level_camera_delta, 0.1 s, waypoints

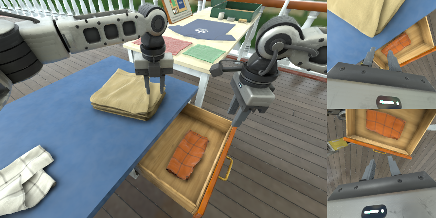R 201 296 265, 0 100 0, 8 0 100, 36. L -29 297 390, -1 100 0, 100 1 9, 36. Base. Head 2 45. Camera 1268, 0 71 71, 100 0 0

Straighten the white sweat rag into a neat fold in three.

R500500500 L500500499 B500500512 E498501
